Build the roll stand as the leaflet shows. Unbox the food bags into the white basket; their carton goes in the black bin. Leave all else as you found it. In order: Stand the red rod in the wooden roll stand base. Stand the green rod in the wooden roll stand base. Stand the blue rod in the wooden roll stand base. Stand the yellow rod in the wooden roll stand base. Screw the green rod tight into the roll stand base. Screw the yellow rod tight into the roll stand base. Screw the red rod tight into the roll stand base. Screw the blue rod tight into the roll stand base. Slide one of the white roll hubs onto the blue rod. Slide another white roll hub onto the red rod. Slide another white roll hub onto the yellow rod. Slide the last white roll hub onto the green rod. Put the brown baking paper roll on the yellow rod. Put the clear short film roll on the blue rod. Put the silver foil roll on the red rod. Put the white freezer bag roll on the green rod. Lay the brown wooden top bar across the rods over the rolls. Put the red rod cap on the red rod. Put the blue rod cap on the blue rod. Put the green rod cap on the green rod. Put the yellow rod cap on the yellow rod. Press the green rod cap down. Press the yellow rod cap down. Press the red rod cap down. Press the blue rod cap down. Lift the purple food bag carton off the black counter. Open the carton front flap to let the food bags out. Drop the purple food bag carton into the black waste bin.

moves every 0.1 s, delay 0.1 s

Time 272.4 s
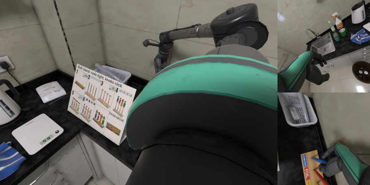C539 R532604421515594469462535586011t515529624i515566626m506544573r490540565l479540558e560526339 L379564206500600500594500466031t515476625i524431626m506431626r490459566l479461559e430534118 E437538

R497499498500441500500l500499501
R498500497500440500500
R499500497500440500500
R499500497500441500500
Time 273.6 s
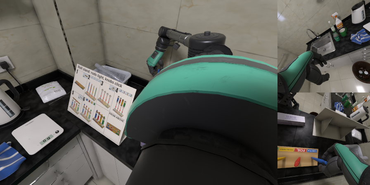C539 R532604420532594514415535461011t515529624i515566626m507543574r490540566l478539559e549539345 L379564206500600500594500466031t515476625i524431626m506431626r490459566l479461559e430534118 E437538

R500500500500502500500i501493499
R500499500500502500500t500504500i501493499
R501499501500504500500t500502499i500495499
R501499501500508500500t501506498i501492498m500500499r500501499l501500499
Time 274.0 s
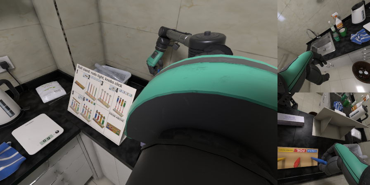C539 R532604420532594514414535463005t515532625i516560626m507543574r490540566l478539559e549539345 L379564206500600500594500466031t515476625i524431626m506431626r490459566l479461559e430534118 E437538

R500500501500518500500t501510497i502487496m500500497r500500497l501500497
R500500502500530500500t501511497
R501500503500544500500m500500497r500500497l501500497
R502500503501555500500i502488496m500500497r500500497
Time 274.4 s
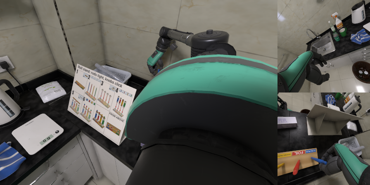C539 R532604420535594499406535501003t514533624i516559626m507543571r490540563l479539556e553536344 L379564206500600500594500466031t515476625i524431626m506431626r490459566l479461559e430534118 E437538

R502500503501561500500t502511497m500500497r500500497l500500498
R503500503500562500500m500500497r500500497l500500498
R503500503500562500500
R504500502501562500500m500500497r500501497l500501498
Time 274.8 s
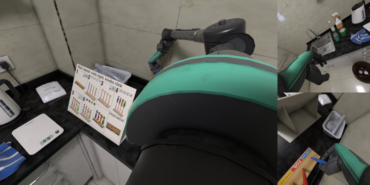C539 R532604421526594476432535565003t514533624i516559626m507544567r490540559l479539554e559528340 L379564206500600500594500466031t515476625i524431626m506431626r490459566l479461559e430534118 E437538

R504500501501562500500
R504500500500562500500m500500497l500501498
R504500500500562500500
R503499499500562499500t503509497i502490496m500501498r499501499l500501499
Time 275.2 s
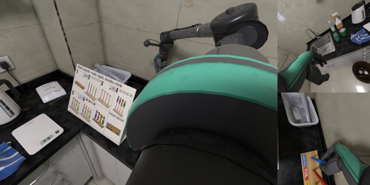C539 R533604421495594467516534593003t514533624i516559626m507544564r490541557l478540552e559521338 L379564206500600500594500466031t515476625i524431626m506431626r490459566l479461559e430534118 E437538

R503499498500562499500t502506498i501493497
R502500498500562500500t502505498i501494498m500501501r500502500l500501501
R502499497501562500500t502506498i501493498r500501501
R501499497500562500500t502508498i501492498
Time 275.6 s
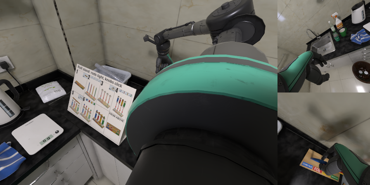C539 R533604421474594480576533556005t515532624i516559625m507545564r490542557l478541552e556521340 L379564206500600500594500466031t515476625i524431626m506431626r490459566l479461559e430534118 E437538

R500499497500562501500t503509498i501491497r500501500
R499499497500562501500t503510498i501490497m500500499r500501499l500500499
R498499497501562501500t504511497i502489496
R498499497500558501500
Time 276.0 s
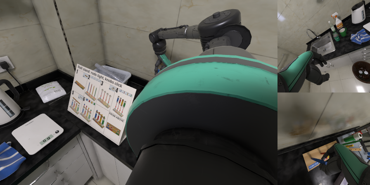C539 R533604420468594509592533478004t514533624i516559626m507545564r490543557l478542552e552531344 L379564206500600500594500466031t515476625i524431626m506431626r490459566l479461559e430534118 E437538

R498499499500538501500i502488496r500500499
R499500500
R500499500500503501500
hold
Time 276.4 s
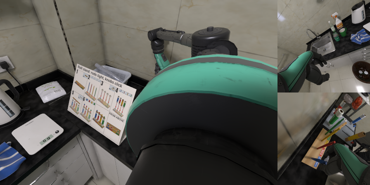C539 R533605420475594522573533441004t513533624i516559625m507545563r490543556l478542551e551536345 L379564206500600500594500466031t515476625i524431626m506431626r490459566l479461559e430534118 E437538

hold
R499499501
hold
R499499501500499500500t503505499i500494499
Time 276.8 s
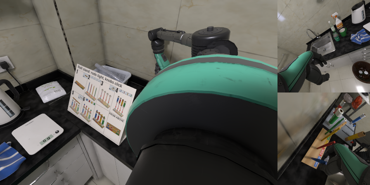C539 R533605420475594522573533441004t513533624i516559626m507545563r490543556l478542551e551536345 L379564206500600500594500466031t515476625i524431626m506431626r490459566l479461559e430534118 E437538

R499499501500498500500t500499500i500499500
R500500501500493501500i500501500
R500500501500486501500t500498500i500501499
R500500501500474500500t500498500i500501499
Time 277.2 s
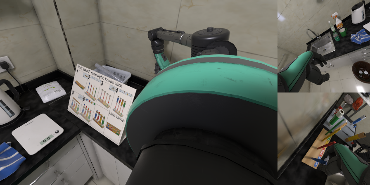C539 R533604420472594519579534448007t513532624i516561626m507545563r490543556l478542551e551535345 L379564206500600500594500466031t515476625i524431626m506431626r490459566l479461559e430534118 E437538

R500500502500460500500t500497500i500502500
R501499503499451500500t500498500i500502500
R500499504499447500500i500502500
R499499504500447500500t501500500i500502500m500500502r500499502l500500501
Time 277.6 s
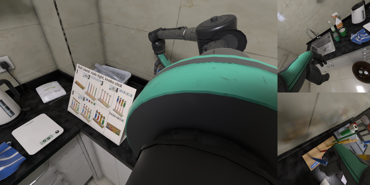C539 R533604420466594501594534496010t513529624i516564626m507545563r490543556l478542551e554526343 L379564206500600500594500466031t515476625i524431626m506431626r490459566l479461559e430534118 E437538

R499500503500447500500t502499500m500501504r500497503l500500503
R498500502500447500500m500499507r500498506l500499504
R497500502500446500500m499499503r500499504l501498506
R498499502500458500500m499498505
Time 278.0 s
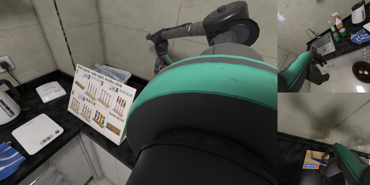C539 R532604421477594475564534569011t515528624i516565626m507544569r490540561l478540556e557521340 L379564206500600500594500466031t515476625i524431626m506431626r490459566l479461559e430534118 E437538

R499499501500478499500r500500502l501499503
Ri499500500m500499504r500500502
Rm500500502r500500502l500500501
Rm500501502r500500502l500500501
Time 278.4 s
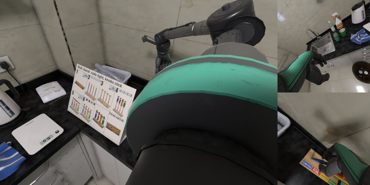C539 R532604421483594471550533580011t515528624i515566626m506543573r490540564l479539559e557521339 L379564206500600500594500466031t515476625i524431626m506431626r490459566l479461559e430534118 E437538

R501500500t501504501i501493500r500500502
R502501499r500500502
R502501498t500504500i501493499
Rt500506500i500495500
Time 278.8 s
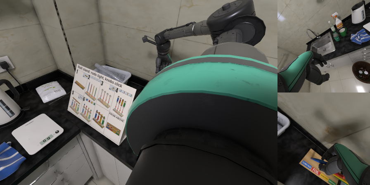C539 R533604421483594471550533580005t515532625i516560626m506544574r490540566l478539560e558521339 L379564206500600500594500466031t515476625i524431626m506431626r490459566l479461559e430534118 E437538

Rt500507498i501493498m500500499
Rt502517494i503482493m500500497r500500497l501500498
Rt503526489i505473487
R500500499500501501500t503528488i505472486m500500497r500500497l501500497
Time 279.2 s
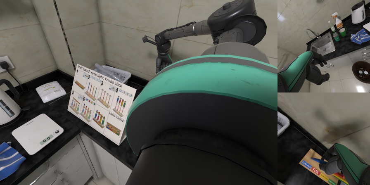C539 R533604421483594471550533580002t515534624i516558626m506544572r490540564l479539558e558520339 L379564206500600500594500466031t515476625i524431626m506431626r490459566l479461559e430534118 E437538

Rm500500497r500500497
R499499499i505473487m500500497r500500497l500500498
R500499499500506500500m500500497r500500497l500500498
R500499499500516500500m500500497r500500497l500500498
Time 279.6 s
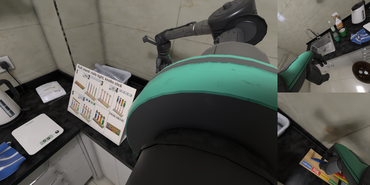C539 R533604421482594473553533578002t515534624i516558625m506544568r490540561l479539555e558520339 L379564206500600500594500466031t515476625i524431626m506431626r490459566l479461559e430534118 E437538

R501499498499524500500
R501499498499529500500m500500497r500501497l500501498
R501499498499524500500
R501499498500513500500t507527489m500500497l500501498
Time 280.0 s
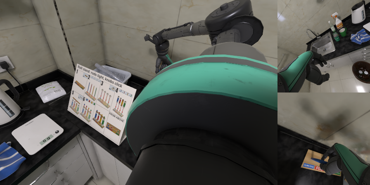C539 R533604421473595481578533553001t511534624i516558625m506544565r490541557l479540552e556521340 L379564206500600500594500466031t515476625i524431626m506431626r490459566l479461559e430534118 E437538

hold
Rt509527488m500501498r499501499l500501499
hold
R501499499499503501500
R501499498499510501500t510527488i505474487r500502499
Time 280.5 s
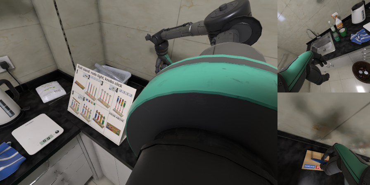C539 R533604421473595483579532551002t512534624i516558625m506545563r490542556l478542551e556521340 L379564206500600500594500466031t515476625i524431626m506431626r490459566l479461559e430534118 E437538

R501499498499512501500
R500499498499507500500
hold
hold
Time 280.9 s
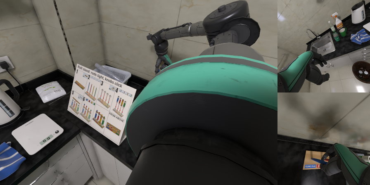C539 R533605421471595486585532542002t512534624i516557625m506545563r490543556l478542551e556522340 L379564206500600500594500466031t515476625i524431626m506431626r490459566l479461559e430534118 E437538

R500499498499507501500
R500499498499513501500
R500498498499511501500
Rt511528488i505476488
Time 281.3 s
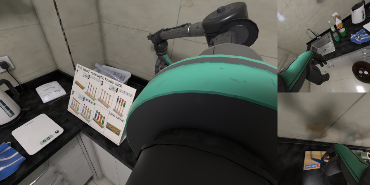C539 R533605420469595489589533532002t512534624i516557625m506545563r490543556l478542551e555523341 L379564206500600500594500466031t515476625i524431626m506431626r490459566l479461559e430534118 E437538

hold
hold
Rt506515495i502487495
R500496499t500499500i500499500
Ri500501500
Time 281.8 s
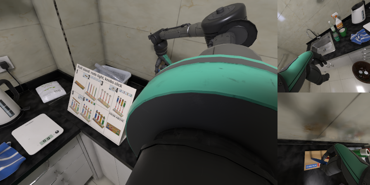C539 R533604420469594489589533531004t511533624i516558625m506545563r490543556l478542551e555523341 L379564206500600500594500466031t515476625i524431626m506431626r490459566l479461559e430534118 E437538

Rt500499500i500501500
R499497499500500500500t501499500i500501500
Rt500497500i499501500
R500500499t501496500i499504499m500499504r500498504l500499501
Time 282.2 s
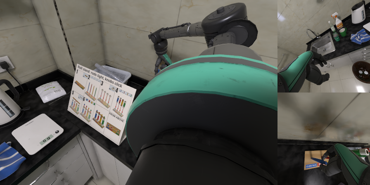C539 R533603421469594489589533531008t512531624i516562626m506545562r490543556l478542551e555523341 L379564206500600500594500466031t515476625i524431626m506431626r490459566l479461559e430534118 E437538

Rt502497500i499504499l501498505
R500500500m500499508r500498507l500499504
Rt502500500m500500505l500499502
Rm500501504r500500504l500500502 Lt500504501i499495501m500504498
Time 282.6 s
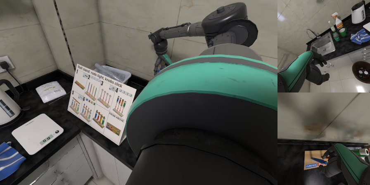C539 R533604420469594489589533531012t514528624i515566625m507544570r490540562l478540555e555523341 L379564206500600500594500466031t515476625i524431626m506431626r490459566l479461559e430534118 E437538

Rm500500502r500500502 Lt500515502i497483502m499517486
Rm500500502r500500502 Lt500527500i495473500m499524469
Ri500499501m500500502r500500502l500500502 Lt500530498i495472497m500520460
Rm500500502 Lt501521497i494482496m501506470
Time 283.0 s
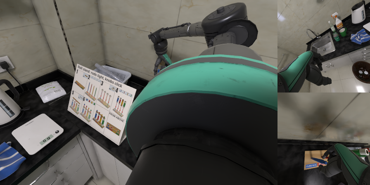C539 R533604420469594489589533531012t514528624i515566625m507544572r490541565l478540557e555523341 L379564206500600500594500466058t515502626i519403626m505456593r490459566l479461559e430534118 E437538

Ri500499500 Lm501501485
Rl501500501 Lm501501494
Li499498499m500500495
R500498500
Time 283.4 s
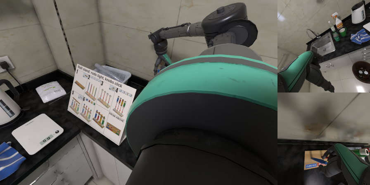C539 R533604420469594489589533531011t514528624i515565625m507544574r490541566l479540559e555523341 L379564206500600500594500466070t515512623i515397625m506457576r490459566l479461559e430534118 E437538

R500489500l500499501
R499477499
R495462497500497500500
R488452494501493499500
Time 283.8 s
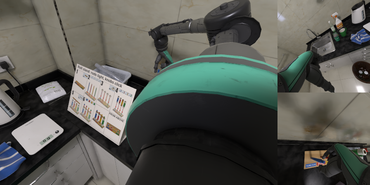C539 R532595420469594489589533532011t514528624i515565625m507544574r490541566l478539560e556519340 L379564206500600500594500466071t515512623i515397625m506456575r490459566l479461559e430534118 E437538

R474451488501486498500
R461457481502479497500
R452466476502473497500
R449472473503470496500
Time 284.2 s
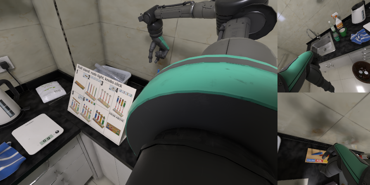C539 R518577413476596484578529556011t514528624i515565625m507544574r490541566l478539560e557511336 L379564206500600500594500466071t515512623i515397625m506456575r490459566l479461559e430534118 E437538

R449477471503470497500
R451479468503470497500
R453483466503470498500
R455486465504469498500
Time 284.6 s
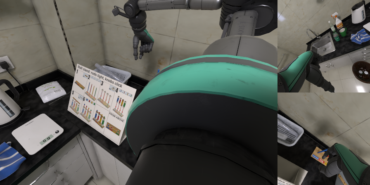C539 R498569401489598481548522585011t514528624i515565625m507544574r490541566l478539560e557507334 L379564206500600500594500466071t515512623i515397625m506456575r490459566l479461559e430534118 E437538

R456488463504469499500e500495497
R457488462504470500500e500496498
R459489460504470500500e500498499
R461489458504470501500
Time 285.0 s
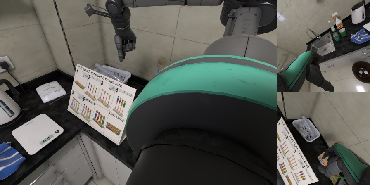C539 R478563384500599486503514599011t514528624i515565625m507544574r490541566l478539560e557506333 L379564206500600500594500466071t515512623i515397625m506456575r490459566l479461559e430534118 E437538

R463492456504470501500
R464494455504470502500
R466498454504470502500
R467500453504470502500e497506505
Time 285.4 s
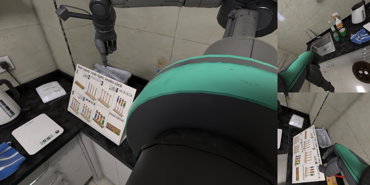C539 R465561368503600492466508594011t514528624i515565625m507544574r490541566l478539560e557508335 L379564206500600500594500466071t515512623i515397625m506456575r490459566l479461559e430534118 E437538

R469503451503470503500
R471504449503470503500
R473507448503470504500
R476508453502473504500
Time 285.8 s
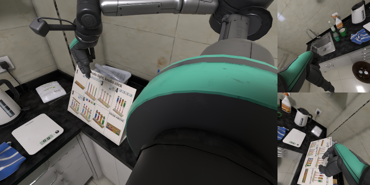C539 R451563345501600500426501567011t514528624i515565625m507544574r490541566l478539560e555512338 L379564206500600500594500466071t515512623i515397625m506456575r490459566l479461559e430534118 E437538

R485506470500483503500
R494502488499493501500
R499500499
hold
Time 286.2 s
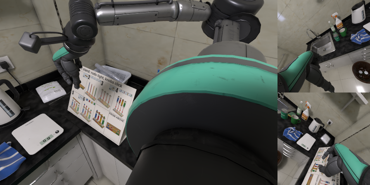C539 R448564340499600500419500559011t514528624i515565625m507544574r490541566l478539560e553514340 L379564206500600500594500466071t515512623i515397625m506456575r490459566l479461559e430534118 E437538

hold
B500500499
B498501492
B495503479
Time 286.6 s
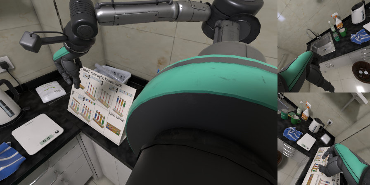C539 R448564340499600500420500559011t514528624i515565625m507544574r490541566l478539560e553515340 L379564206500600500594500466071t515512623i515397625m506456575r490459566l479461559e430534118 E437538

B492505465
B489507453
B487509443
B485511434
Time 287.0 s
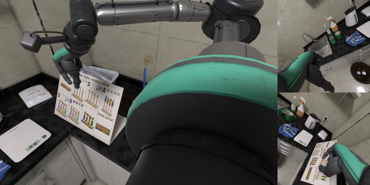C539 R448564340499600499420500559011t514528624i515565625m507544574r490541566l478539560e553515339 L379564206500600500594500466071t515512623i515397625m506456575r490459566l479461559e430534118 E437538

B484512427
B483512422
B482512420
B482513420
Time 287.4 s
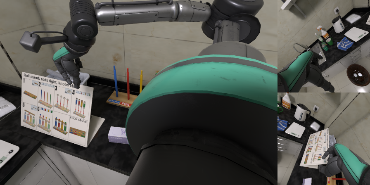C539 R448564340499600499420500559011t514528624i515565625m507544574r490541566l478539560e549515342 L379564206500600500594500466071t515512623i515397625m506456575r490459566l479461559e432534117 E437538

B483513422
B484512426
B485510434
B487508443
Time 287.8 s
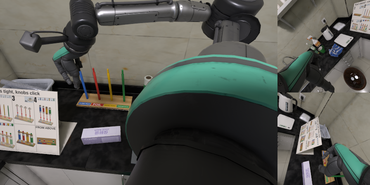C539 R448564340499600500420500559011t514528624i515565625m507544574r490541566l478539560e550515342 L379564206500600500594500466071t515512623i515397625m506456575r490459566l479461559e431534118 E437538

B490507454
B493505466
B495503480
B498500491
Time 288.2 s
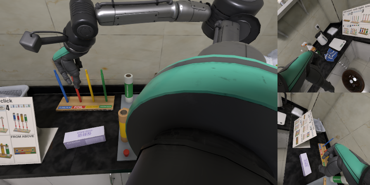C539 R448564340499600500420499559011t514528624i515565625m507544574r490541566l478539560e553515340 L379564206500600500594500466071t515512623i515397625m506456575r490459566l479461559e430534119 E437538

B500499493
B501497487
B502495477
B502492468
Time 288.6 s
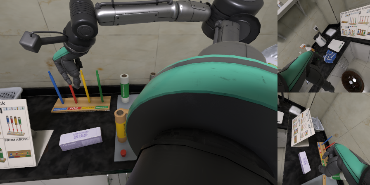C539 R448564340499600500420500559011t514528624i515565625m507544574r490541566l478539560e553515340 L379564206500600500594500466071t515512623i515397625m506456575r490459566l479461559e430534119 E437538

B503490460
B503488452
B504486444
B503484437
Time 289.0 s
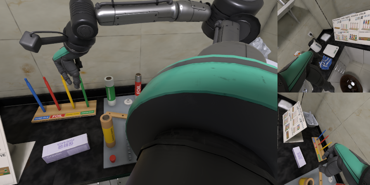C539 R448564340499600500420500559011t514528624i515565625m507544574r490541566l478539560e551515340 L379564206500600500594500466071t515512623i515397625m506456575r490459566l479461559e432534116 E437538

B504483431
B504482426
B504481421
B504480418
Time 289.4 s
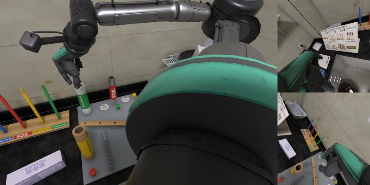C539 R448564340499600499420500559011t514528624i515565625m507544574r490541566l478539560e553515340 L379564206500600500594500466071t515512623i515397625m506456575r490459566l479461559e430534118 E437538

B505480415
B505479414
B505479413
B504479414
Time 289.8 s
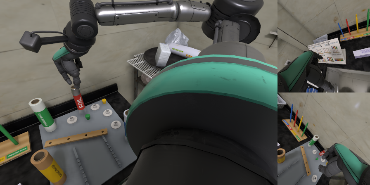C539 R448564340499600499420500559011t514528624i515565625m507544574r490541566l478539560e554515340 L379564206500600500594500466071t515512623i515397625m506456575r490459566l479461559e430534118 E437538

B504479415
B504479417
B505480420
B504482424
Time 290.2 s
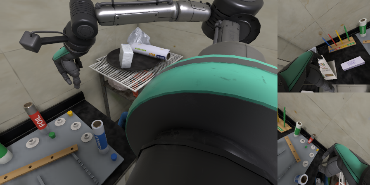C539 R448564340499600499420500559011t514528624i515565625m507544574r490541566l478539560e553515340 L379564206500600500594500466071t515512623i515397625m506456575r490459566l479461559e430534118 E437538

B504483430
B504485436
B504486442
B503488449
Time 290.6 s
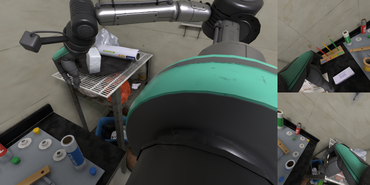C539 R448564340499600499420500559011t514528624i515565625m507544574r490541566l478539560e551515340 L379564206500600500594500466071t515512623i515397625m506456575r490459566l479461559e432534116 E437538

B502489457
B502492466
B502494475
B501496484
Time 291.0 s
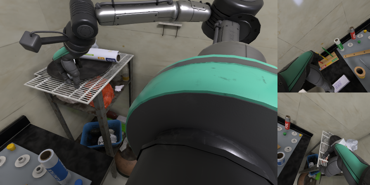C539 R448564340499600499420500559011t514528624i515565625m507544574r490541566l478539560e553515339 L379563206500600500594500466071t515512623i515397625m506456575r490459566l479461559e429534118 E437538

hold
hold
hold
B500500499
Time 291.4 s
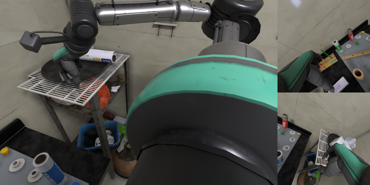C539 R448564340499600499420500559011t514528624i515565625m507544574r490541566l478539560e553515340 L379564206500600500594500466071t515512623i515397625m506456575r490459566l479461559e430534118 E437538

R500503500e499509502 L500503500e500503500
R500511501e498524505 L500510501e500508500
R499520501e497537507 L500520501e500513500
R499525501e497542507 L499526500e502513499
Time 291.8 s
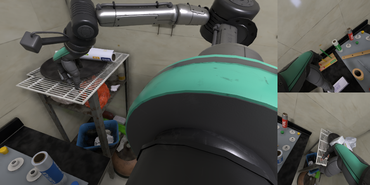C539 R448565340499600499420500559011t514528624i515565625m507544574r490541566l478539560e553519341 L380564206500600500594500466071t515512623i515397625m506456575r490459566l479461559e431533118 E437538

R500526500e498538505 L499527500e503510499
R500520499e499528503 L499520500500500500500e503508499
R500517500e499521501 L501517500e502508500
R501518500e499519500 L501517499e503509500
